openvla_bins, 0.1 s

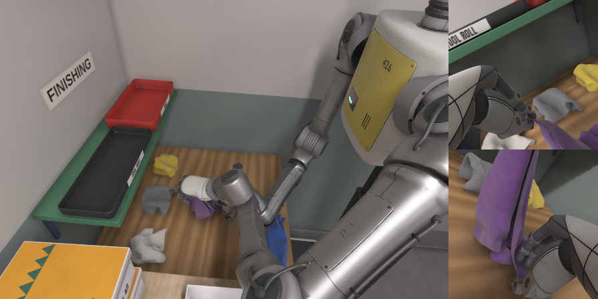R -23 238 1034, -15 64 75, -63 -65 43, 23, tips 15 31 134, 25 70 135, 7 70 135, -11 70 131. L -112 152 855, -23 52 82, 93 36 3, 0, tips 18 -46 135, 27 -53 136, 6 -51 136, -11 -52 131. Base. Camera 885, 4 -75 -66

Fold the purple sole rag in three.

128 128 128 128 128 128 14 128 134 126 127 125 127 128 126 128 128 128 128 128 128 128 128 128 128 0 128 128 128 128 128 128 128 128 128 128 128 128 128 128 128
